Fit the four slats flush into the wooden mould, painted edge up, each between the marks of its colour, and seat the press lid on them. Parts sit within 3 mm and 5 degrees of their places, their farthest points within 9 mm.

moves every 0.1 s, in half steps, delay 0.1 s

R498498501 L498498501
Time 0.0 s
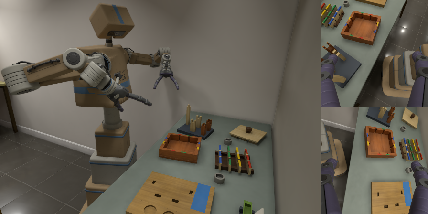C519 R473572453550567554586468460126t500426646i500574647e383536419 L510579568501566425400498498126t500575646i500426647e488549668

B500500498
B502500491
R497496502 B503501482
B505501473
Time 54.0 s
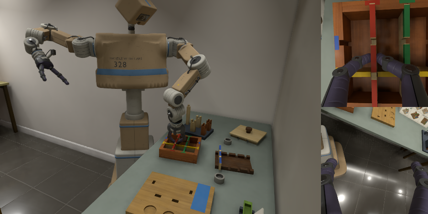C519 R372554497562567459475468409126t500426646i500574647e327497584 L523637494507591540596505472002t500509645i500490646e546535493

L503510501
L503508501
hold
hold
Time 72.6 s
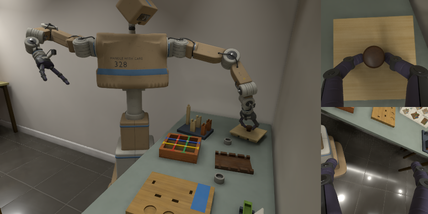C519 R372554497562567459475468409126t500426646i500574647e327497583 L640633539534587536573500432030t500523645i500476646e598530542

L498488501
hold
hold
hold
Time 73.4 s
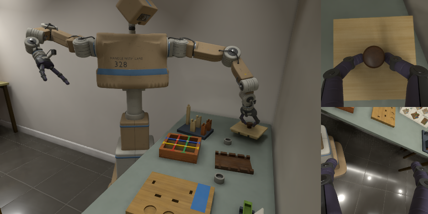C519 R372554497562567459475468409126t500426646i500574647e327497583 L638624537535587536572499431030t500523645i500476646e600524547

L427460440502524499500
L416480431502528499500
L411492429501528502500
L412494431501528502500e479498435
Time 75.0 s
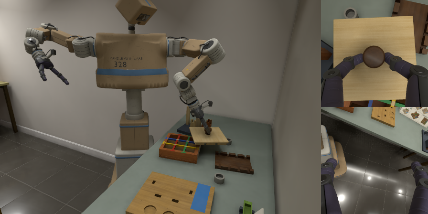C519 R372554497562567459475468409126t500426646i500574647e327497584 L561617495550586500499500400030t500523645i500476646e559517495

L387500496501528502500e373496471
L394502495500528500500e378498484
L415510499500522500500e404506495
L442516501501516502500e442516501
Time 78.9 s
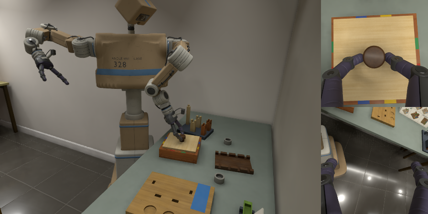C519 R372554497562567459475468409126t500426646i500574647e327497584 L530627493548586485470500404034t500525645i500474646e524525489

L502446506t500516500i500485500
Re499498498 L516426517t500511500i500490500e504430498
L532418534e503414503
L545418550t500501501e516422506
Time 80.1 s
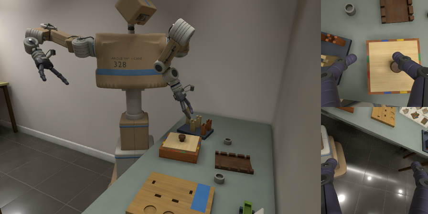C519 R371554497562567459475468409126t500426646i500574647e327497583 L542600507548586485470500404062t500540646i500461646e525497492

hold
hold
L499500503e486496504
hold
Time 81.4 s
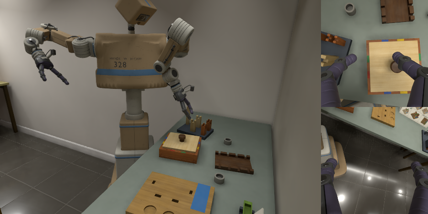C519 R372554497562567459475468409126t500426646i500574647e327497584 L542600507548587485471500404062t500540646i500461646e524496492

hold
hold
hold
hold
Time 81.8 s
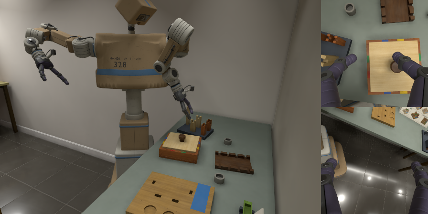C519 R372554497562567459475468409126t500426646i500574647e327497584 L542600507548587485471500404062t500540646i500461646e524496492

done
